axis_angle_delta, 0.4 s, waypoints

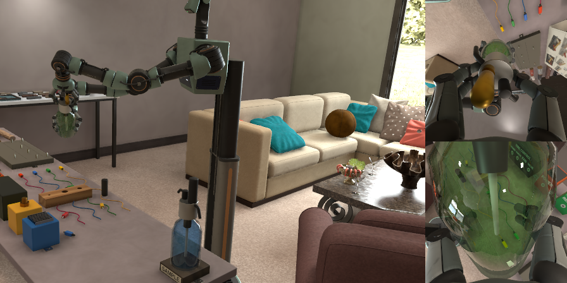R 675 -59 232, 8 68 -73, 100 -7 3, 66, tips 0 -43 144, 12 38 146, -12 41 146. L 677 7 370, -2 -57 -82, 100 -7 2, 46, tips 0 33 145, 12 -32 146, -12 -30 146. Base. Camera 637 1938 720, -32 -91 -26, -95 31 7

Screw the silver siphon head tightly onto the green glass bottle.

right position: 0.1 0.0 0.3; rotation: -0.10 0.08 -0.99 0.7; gripper: 5.1; thumb: 0.0 3.1 -0.6; index: 0.0 -2.9 -0.6; middle: 0.0 -3.0 -0.7
left position: 0.0 0.5 0.8; rotation: 0.01 0.59 0.81 11.4; gripper: 5.4; thumb: 0.0 0.5 0.0; index: 0.0 -0.5 0.0; middle: 0.0 -0.5 0.0
base: 0.0 0.0 0.0
